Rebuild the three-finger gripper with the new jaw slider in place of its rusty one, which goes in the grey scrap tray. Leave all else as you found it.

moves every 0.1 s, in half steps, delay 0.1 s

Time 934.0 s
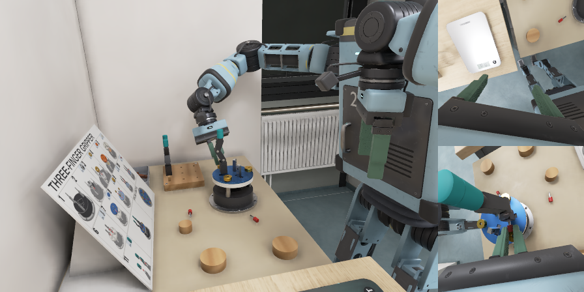C519 R498588458529585456405521479011e528510536 L562550362500600500530500595094e597512296

R503500488
R503502486
R504502484
R504502482
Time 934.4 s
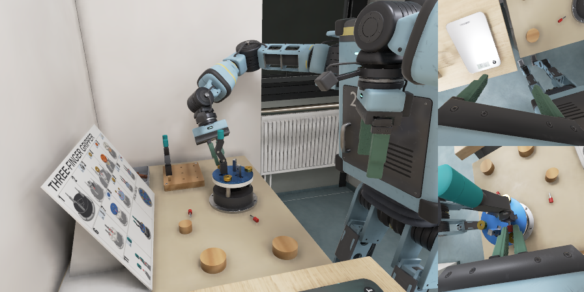C519 R498588457529585456405521479011e527509535 L562550362500600500530500595094e597512297

R504500482
R504500484
R503502486
hold
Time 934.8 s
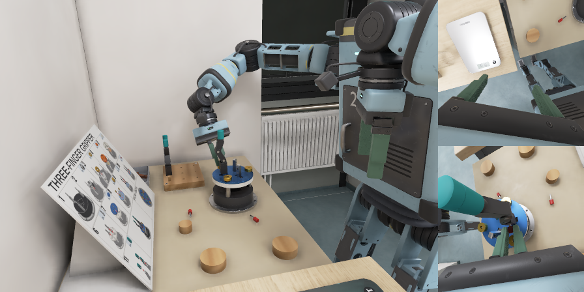C519 R498588455529585456405521479011e527509534 L562550362500600500530500595094e597512296

hold
R502502492
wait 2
R501502496
R500500498500500500513
hold
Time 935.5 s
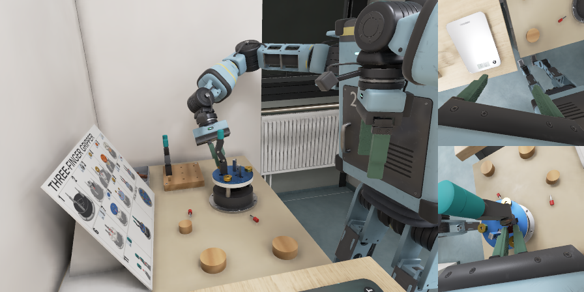C519 R498588455529585456405521479011e527509534 L562550362500600500530500595094e597512296

hold
hold
R500500502
R496492509
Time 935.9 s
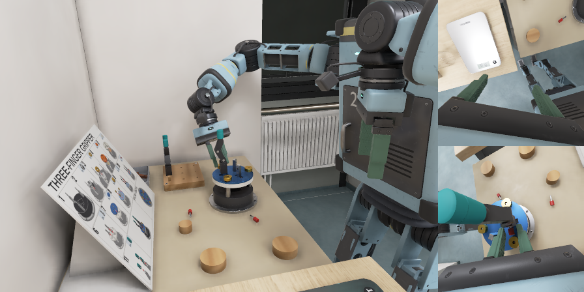C519 R498588455529585456405521479024e527509534 L562550362499600500530500595094e597512296

R492478519
R482456533498496502500
R473438539496488507500
R468426522494468519500
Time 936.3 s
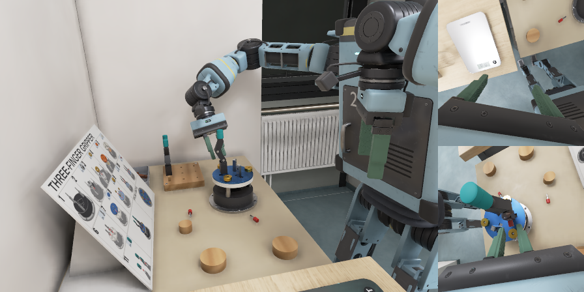C519 R496581460529585456405520476024e529508537 L562550362499600500530500595094e597512296

R467420499492444533500
R463418483491428541500e486466472
R459422480493422541510e483466465
R452436493493418541500e482476463
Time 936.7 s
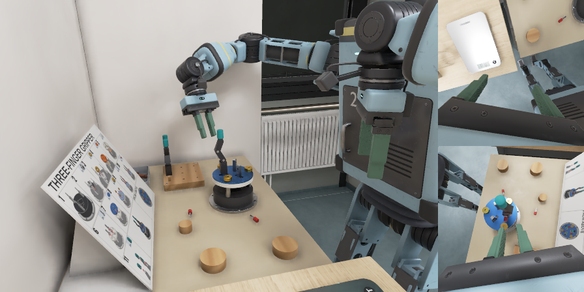C519 R487562459524590463427492432026e528500534 L562551362500600500530500595094e597512296

R443450507493416539500
R433468526493414537500
R426484536496414536500
R422494546497414532500
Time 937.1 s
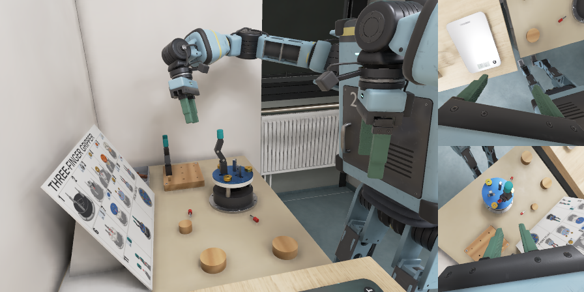C519 R475554463519594472479476405034e525499528 L562550362500600500530500595094e597512296

R421500550499418531500
R424504552500420527500e480524461
R426504553501420525500e480526454
R433512552503420523500e482524453
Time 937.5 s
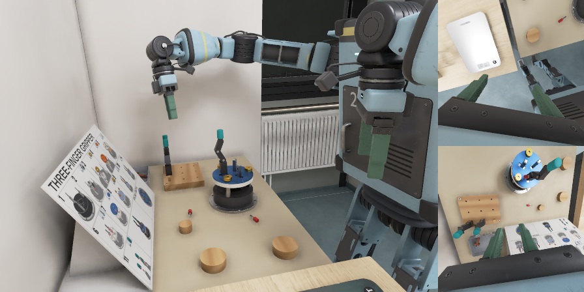C519 R458554473514597480542476413034e521502520 L562550362499600500530500595094e597512296

R441520552503418523500e485518458
R453534555505412522500e489518469
R467546556508410520500e495520493
R482556551509416516500e502522517
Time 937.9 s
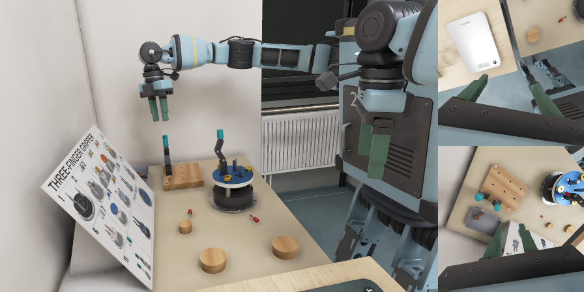C519 R446560486507599491592491463034e517508511 L562550362500600500530500595094e597512296

R496560546508424512500
R504554538506436510500
R505544530506450508500
R506532520505464505500
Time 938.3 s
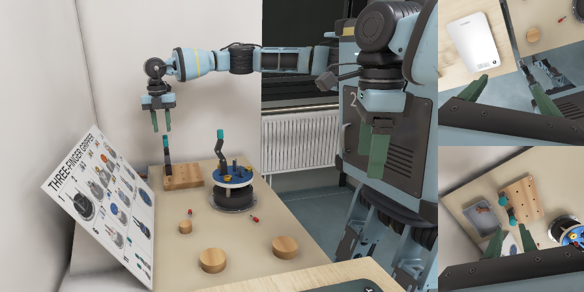C519 R446572495502600498599499510034e519512518 L562550362499600500530500595094e597512296

R506522512503476503500
R503512507502486500500
hold
R500500500500500500500
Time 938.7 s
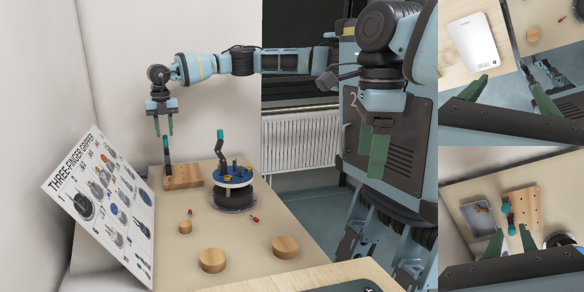C519 R447575497501600500598499522034e520513520 L562550362500600500530500595094e597512296

hold
R500500500
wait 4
R500514500
R500530500
R500552500
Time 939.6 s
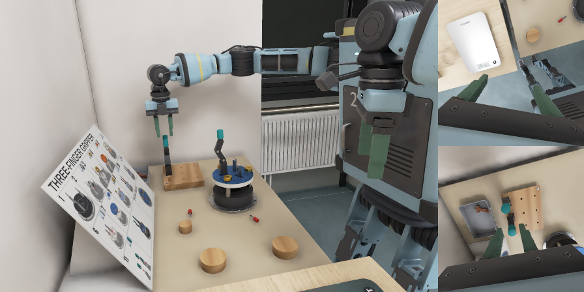C519 R447577497501600500598499522034e519515520 L562550362499600500530500595094e597512296

R498566500
R500570500
R500558500
R500542500
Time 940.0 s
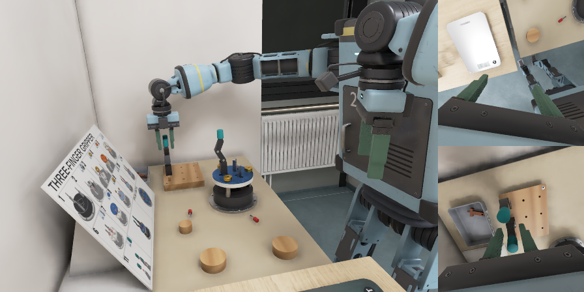C519 R446591496501600500598499522034e519522518 L562550362500600500530500595094e597512296

R500526500500500502466
R500512502
hold
hold
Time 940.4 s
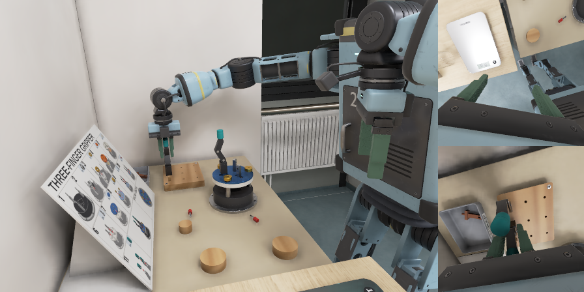C519 R446595497500600500598500522020e519523517 L562550362499600500530500595094e597512296

hold
R500498500
R500494500
R500490500
R500486498
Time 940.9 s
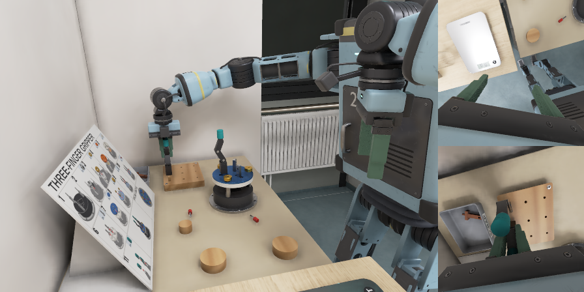C519 R446595497500600500598500522019e519523518 L562550362500600500530500595094e597512296

R500482498
R500476500
R500458500500502500500
R500436498500504500500
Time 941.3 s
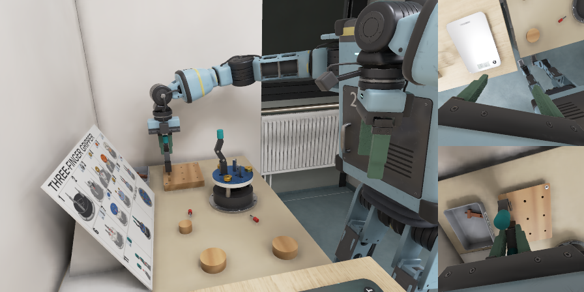C519 R446590497500600500598500522019e519520519 L562550362500600500530500595094e597512296

R505410497500506500500
R507392497500508498500
R505380497500510498500
R505380497500512500500
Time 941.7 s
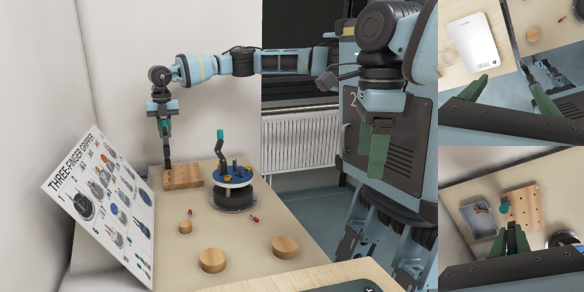C519 R447570496500600500599500517019e520510522 L562550362499600500530500595094e597512296

R507378495500512500500
R509378496498512500500e504440491
R519382488498512500500
R533390481500514500500
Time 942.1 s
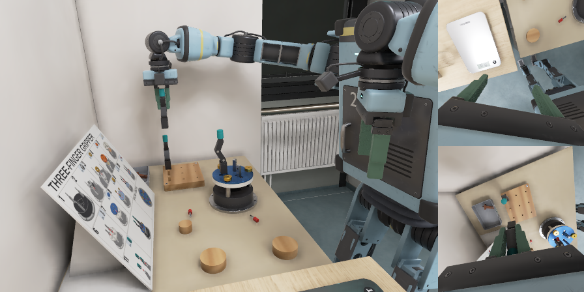C519 R449543495500600499600500507019e522497521 L562550362500600500530500595094e597512296

R559408468500514498500
R582432457500514498500
R597460450500514500500
R605482446498512500500
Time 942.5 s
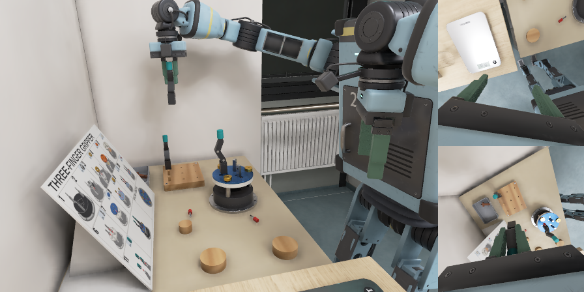C519 R463525488499600500600501497019e527491529 L562550362500600500530500595094e597512296

R607496442498512498500
R608500441498512498500e520494529
R608506441498512498500e517492522
R607516442498512498500e511496515
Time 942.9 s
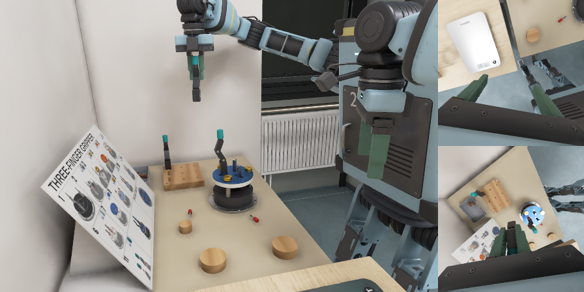C519 R486524475499600500599501488019e532490536 L562550362500600500530500595094e597512296

R598540447498512498500e506506512
R584566454498514498500e500514508
R559594466498514498500e496526507
R535612479498512498500e494538509
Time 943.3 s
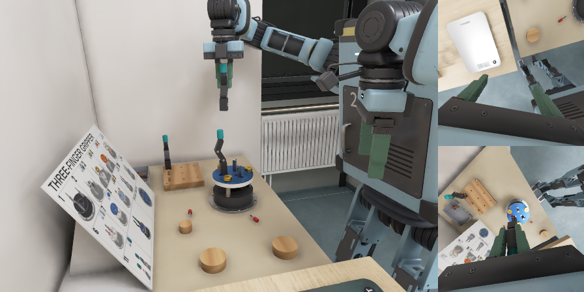C519 R506534465499600500598500478019e532492538 L562550362500600500530500595094e597512296

R519612490498510500500e492542506
R512602494498508500500e493538505
R507584495498506500500
R505564497
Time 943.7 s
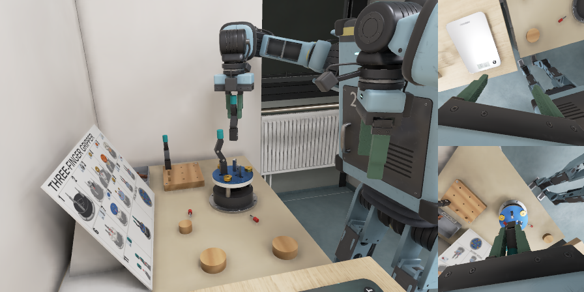C519 R510555463500600499596499472019e531499538 L562551362500600500530500595094e597512296

R502544500
R500526500
R500510500
R500504500
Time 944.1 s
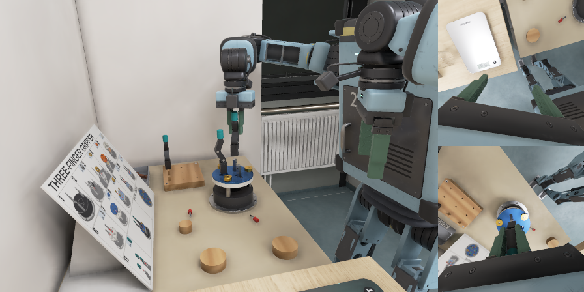C519 R510565463500600498596499470019e530503538 L562550362499600500530500595094e597512296

hold
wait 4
R500500500
R500504500
R500508502
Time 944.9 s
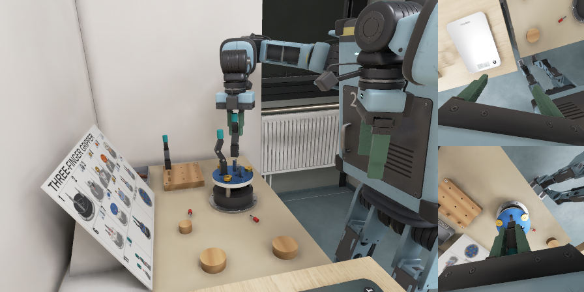C519 R510566463500600498596499470019e530504538 L562550362500600500530500595094e597512296

R500508502500502502500
R500508502
R500510500
R500512500
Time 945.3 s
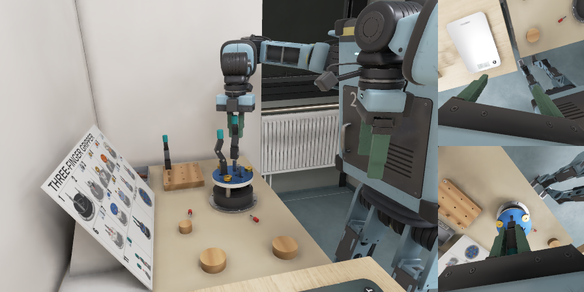C519 R510568463499600498595500470019e530505539 L562550362500600500530500595094e597512296

R498510500
R500510500
R500512500
R500512500
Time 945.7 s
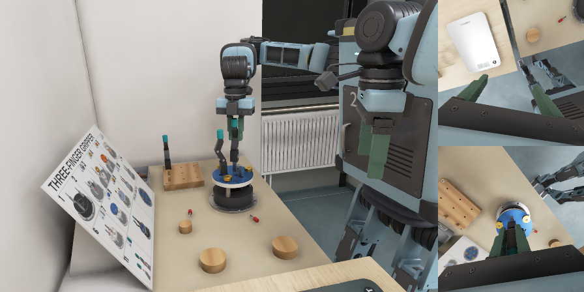C519 R510571463499600498595500470019e530506539 L562550362500600500530500595094e597512296

R500510500
R500510500
R500512500
R500512500
